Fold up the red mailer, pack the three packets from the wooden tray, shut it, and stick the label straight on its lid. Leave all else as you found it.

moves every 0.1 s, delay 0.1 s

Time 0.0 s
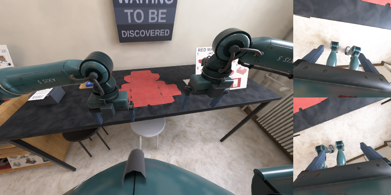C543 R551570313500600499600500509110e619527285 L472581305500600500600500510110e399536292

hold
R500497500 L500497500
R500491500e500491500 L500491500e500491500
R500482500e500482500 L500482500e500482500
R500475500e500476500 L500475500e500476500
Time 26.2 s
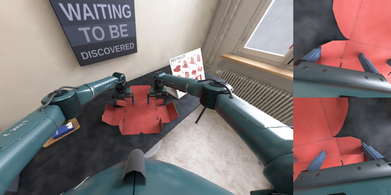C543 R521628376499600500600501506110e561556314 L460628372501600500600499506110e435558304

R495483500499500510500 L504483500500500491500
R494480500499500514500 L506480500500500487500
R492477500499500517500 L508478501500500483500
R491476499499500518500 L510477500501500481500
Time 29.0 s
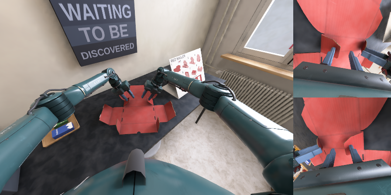C543 R500618377453588497588547506044e562559314 L472618376547588503588453506044e428559302

R494516500 L506516500
R498509500 L502509500
R500500500 L499500500
R507481501 L492482500
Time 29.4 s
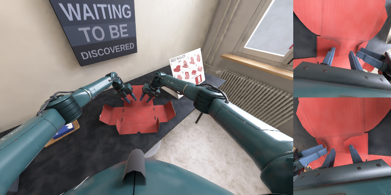C543 R498623377453588497588547506044e557561313 L474623376547588503588453506044e433562302

R515464502500500500511 L485464499500500500511
R521455502500500497500 L479454499500500503500
R522456501499503494532 L481456496500500505460
R518472501496517492500 L499473484500500504460
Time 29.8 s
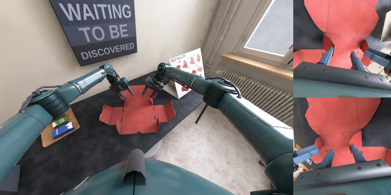C543 R504609377456590497589544506059e565556314 L468609375544590503589456506055e424556302

R515490501493533491500 L519492470500500501460
R513500501492541491500 L530505464499500499460
R513501501492542491500 L530510465499500499467
R513502501491543490500e498487502 L528521469e491509494
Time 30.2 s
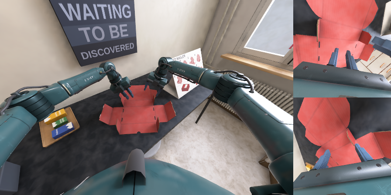C543 R510604378469595505587531461078e571549314 L475605364542590503590457507020e414555299

R512505501491543490500 L526530473500501499500
R509507501492543490500 L523536477
R505510500492543490500 L521534480500500498500
R503512500491543490500 L513522488
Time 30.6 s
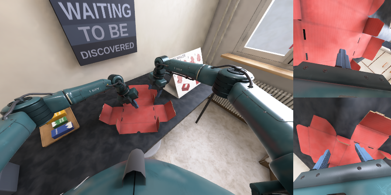C543 R515605378487599507550512414078e569545315 L486617353543590503590457506000e412559297

R501512500492540490500 L504508496
R500508500495526494500
L500500500
hold
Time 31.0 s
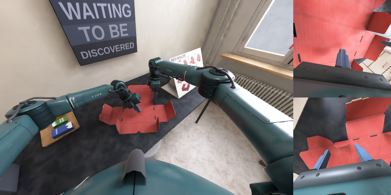C543 R515609378500600500507500400078e557546316 L488621351544590503590456506000e413563296

hold
R500522500 L500512502
R500541498 L500523503
R500536495500500500500 L501526503
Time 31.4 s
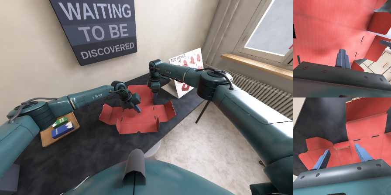C543 R515615378500600500507500400078e556547316 L488624352544590503590456506000e413563296

R500512494 L501520501
R501498493 L502516500
R500497493 L502520500
R500496493 L503520499
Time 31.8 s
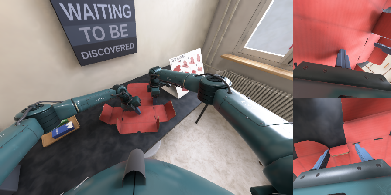C542 R516620376500600501507501400080e558551316 L489628353545589503589455506000e416567296

R500495491
R501495488
R501494485
R501494483
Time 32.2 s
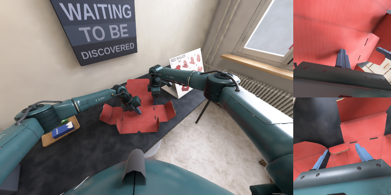C542 R516616373500600503506503400080e563549316 L489628353545589503589455506000e416567297

R501496481
R502498479
R502500478
R502502477
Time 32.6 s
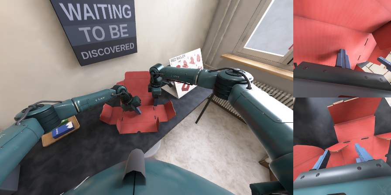C542 R516612367500600503507503400080e570546316 L489628353544589504589455506000e416567297

R502505477
R502508479
R502509481
R502511484
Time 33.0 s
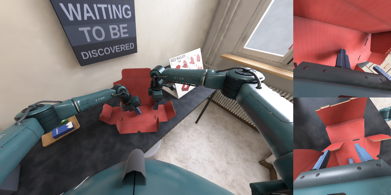C542 R516612359500600503507503400079e576545315 L488628353544590504589455506000e416567297

R502511487
R501510492497500500500
R501507499
R500499512
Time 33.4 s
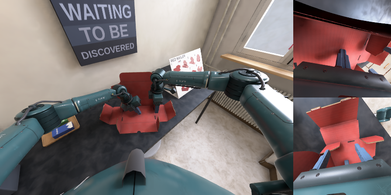C542 R517613354500600502506502400078e578545314 L488628353544590504589455506000e416567297

R500492524
R499489520
R499488509
R500492503
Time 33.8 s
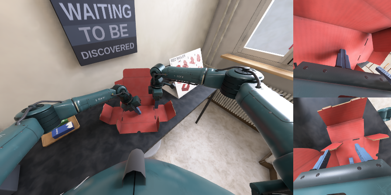C542 R516609360500600501507501400078e575544315 L489628353544590504589455506000e416566297

hold
hold
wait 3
R501503503
R501504504
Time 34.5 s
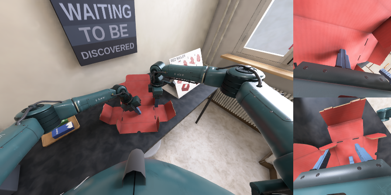C542 R516607360500600500507500400078e575543315 L489628353544590504589455506000e416567297

hold
hold
hold
R501495484
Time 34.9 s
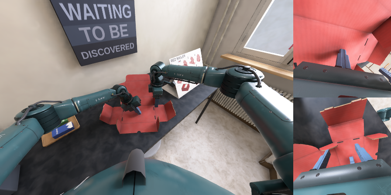C542 R517608361500600500507500400078e574544315 L489628353544590504589455506000e416567297

R503488466
R505491453e529489492
R505500449e526493492
R505510447e523498492
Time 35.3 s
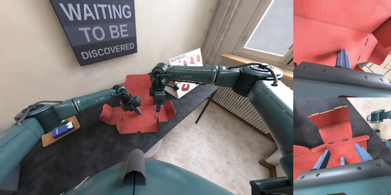C542 R518605346500600501507501400078e582541313 L488629353544590504589455506000e416567297

R504518452
R503534470
R501545489
R500535502
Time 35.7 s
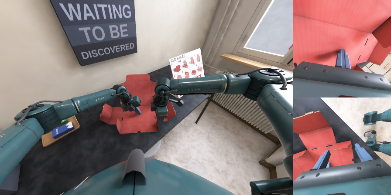C542 R519614330501600501507501400078e589543311 L489628353544590504589455506000e416567297

R499514509499500501500
R499501510500500501500
R500497508501500500500
R500495507502500500500
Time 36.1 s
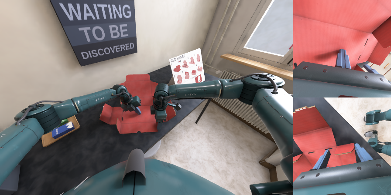C542 R519620332500600501506501400078e588547311 L489628353544590504589455506000e416567297

R500492509503500501497
R500490512505500501500
R500489515506500500496
R499490517506501500500
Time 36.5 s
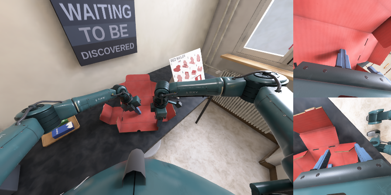C542 R518616334499600506507506400076e588545311 L488628353544589504589455506000e416567297

R499492519507501501497
R499494519506500501500
R500497519506500501500
R500501514
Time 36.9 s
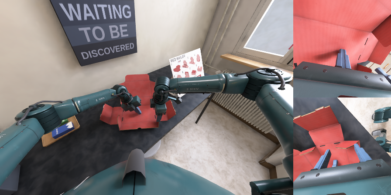C542 R518611339499599513507513401074e588543311 L489628354545589504589455506000e416567297

hold
R501505507
hold
hold
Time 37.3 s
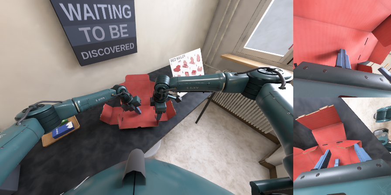C542 R518610341499599514506514401074e588542311 L489628354545589505589455506000e416567297

R501503513503499500500
R501501521503498500497
R501502526505499500500
R500504525507499500500
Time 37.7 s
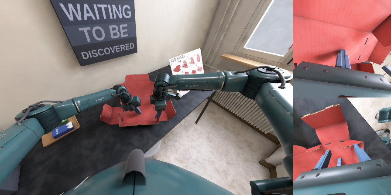C542 R518609345499599516508516402072e587542311 L489628354545589505589455506000e416567297

R499508524508500501500
R499511522508500501497
R499515520508500501500
R499516517507500501500 L500516499
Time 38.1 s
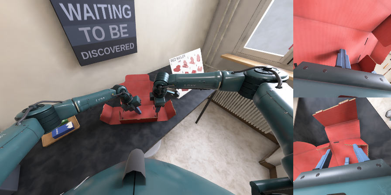C542 R517609354498597526508526404068e586542312 L489628353545589504589455506000e416567297

R500515511505500500500 L493495505
L482470512500500503500
L466452517506498509500
L458449516512497515500
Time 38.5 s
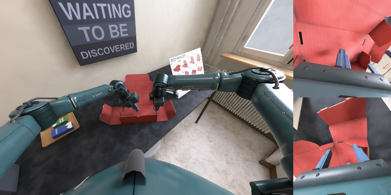C543 R517610357498595530508530405068e585543312 L484620356542591505590458506000e414564297

L452457523516496520500
L452466532518495522500
L456486541519494523500
L463504543519495522500
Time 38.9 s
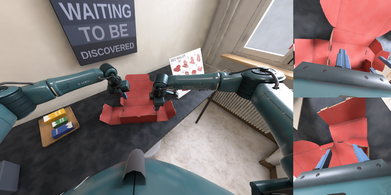C543 R517611357498595530508531405068e585543312 L464603366514595529599484505000e406549296

L478509529512497514500
hold
hold
hold
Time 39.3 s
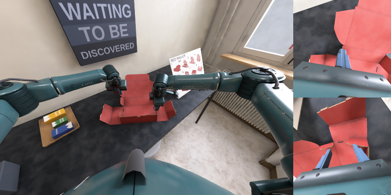C543 R517611357498595530508530405068e585543312 L456605375497591542600500508000e409546298

hold
hold
L501504502
L501505502
hold
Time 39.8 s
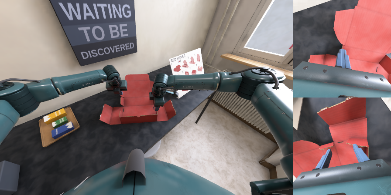C543 R517611357498595530508530405068e585543312 L457605376497591542600500508000e409547298

hold
L500502501
L499508499
L498514498
L498514497
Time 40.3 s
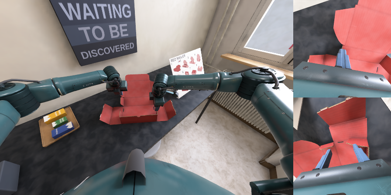C543 R517611357498595530508530405068e585543312 L456607375497591542600500508000e409547298

L499509497
L500506494
L501506490
L501506485
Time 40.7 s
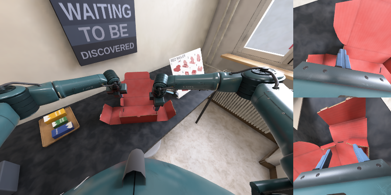C543 R517611357498595530508531405068e585543312 L456610374497590543600499508000e408549297

L501509480
L501512478
L501515478
L501517480
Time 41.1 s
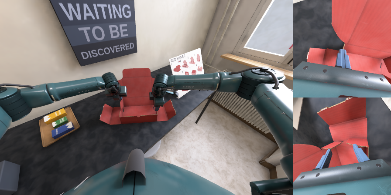C542 R517611357498595531508531405067e585543312 L457610367497590544600499508000e404549295

L500519483
L500519487
L499518491
R501511500500500500500 L499515496
